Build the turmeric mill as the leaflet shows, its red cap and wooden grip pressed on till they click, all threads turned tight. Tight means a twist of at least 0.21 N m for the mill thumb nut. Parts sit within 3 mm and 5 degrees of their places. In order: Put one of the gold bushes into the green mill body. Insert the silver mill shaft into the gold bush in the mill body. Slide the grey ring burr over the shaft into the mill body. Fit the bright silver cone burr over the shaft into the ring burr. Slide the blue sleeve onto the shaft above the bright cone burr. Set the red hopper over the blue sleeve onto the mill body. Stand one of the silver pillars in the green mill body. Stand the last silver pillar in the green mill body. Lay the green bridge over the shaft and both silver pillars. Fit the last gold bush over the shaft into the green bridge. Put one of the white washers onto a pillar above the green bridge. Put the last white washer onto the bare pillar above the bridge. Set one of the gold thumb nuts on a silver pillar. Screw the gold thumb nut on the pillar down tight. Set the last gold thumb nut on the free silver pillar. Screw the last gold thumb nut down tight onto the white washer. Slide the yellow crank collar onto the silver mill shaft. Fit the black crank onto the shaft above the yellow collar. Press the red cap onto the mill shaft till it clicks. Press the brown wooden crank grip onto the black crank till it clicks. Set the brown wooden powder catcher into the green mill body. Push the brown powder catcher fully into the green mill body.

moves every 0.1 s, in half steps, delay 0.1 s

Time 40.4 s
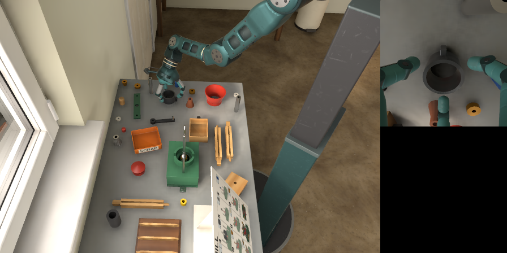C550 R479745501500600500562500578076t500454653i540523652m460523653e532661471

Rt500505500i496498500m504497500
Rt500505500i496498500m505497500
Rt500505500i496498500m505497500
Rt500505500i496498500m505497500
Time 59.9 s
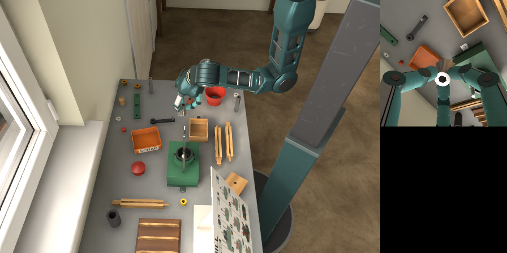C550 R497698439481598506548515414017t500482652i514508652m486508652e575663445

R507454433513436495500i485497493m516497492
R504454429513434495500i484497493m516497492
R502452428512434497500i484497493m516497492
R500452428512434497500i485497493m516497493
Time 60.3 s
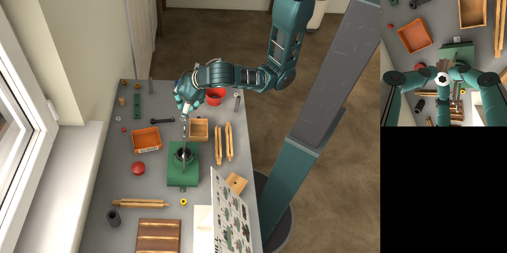C550 R498689425480598507582520447017t500482652i514508652m486508652e572663446

R500458429511440494500i485497493m516497493
R499468436511448496500i484497493m516497493
R499492453506464496500i484497493m516497493
R501514474503480497500i484497493m516497492
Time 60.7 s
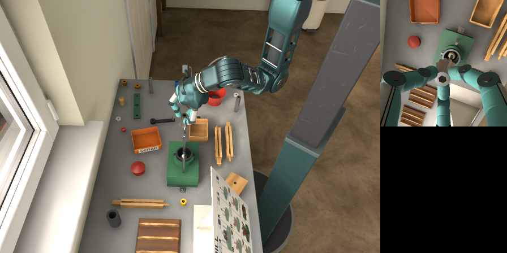C550 R498681411480598507597521486017t500482652i514508652m486508652e566664443

R500520491501492498500i484497493m516497492
R501512498i484497493m516497492
Ri484497493m516497493
Ri484497493m516497493
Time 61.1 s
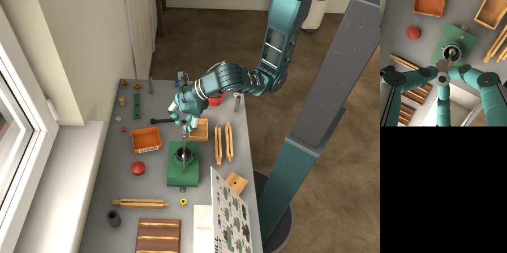C550 R498684409481598507598520491017t500482652i514508652m486508652e567664444

Ri484497493m516497493
Ri484497493m516497493
Ri484497493m516497493
R500506500498502499500i484497493m516497493
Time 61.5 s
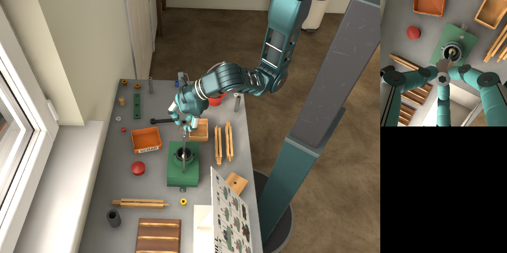C550 R498684409481598507598520491017t500482652i514508652m486508652e567664444

R500512500497506497500i484497493m516497492
R502516501497510497500i484497493m516497492
R502516501497510497500i484497493m516497493
R500518500499506497500i484497493m516497493
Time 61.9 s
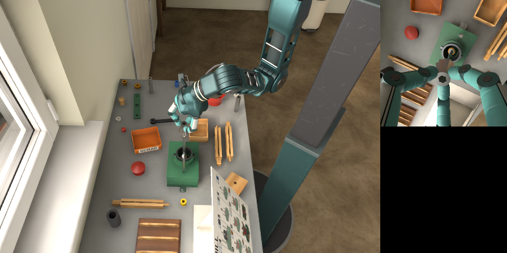C550 R498687409483598506597518486017t500482652i514508652m486508652e567664444

R500518500i484497493m516497493
R502520501i484497492m516497492
R502524501i484497492m516497492
R500536500i484497493m516497493
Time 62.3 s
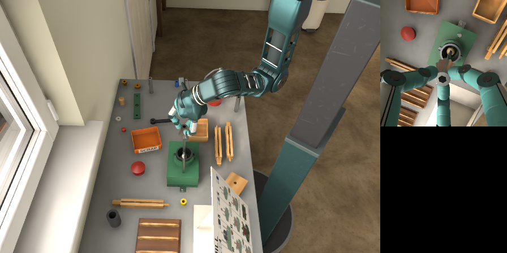C550 R498691409484599506597517484017t500482652i514508652m486508652e569664445

R499550502i485498493m516497492
R499562502i485498493m516497492
R502572501i486498494m516497493
R500568500i485497493m516497493
